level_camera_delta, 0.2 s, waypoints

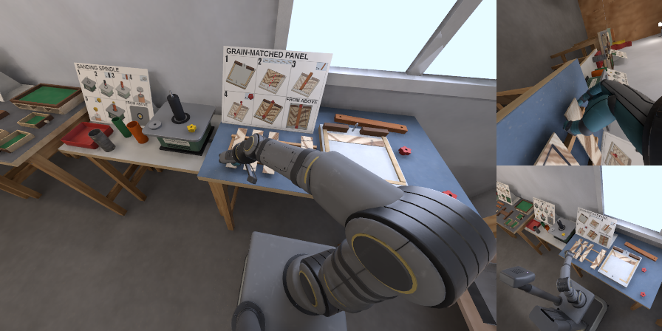R -62 492 374, 8 91 41, -98 0 19, 23, tips 13 14 104, 13 63 105, 5 36 59. Base. Camera 1371, 0 80 60, 100 0 0

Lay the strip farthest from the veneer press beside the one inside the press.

R500491501500500500485t500505499i500495499m500500499
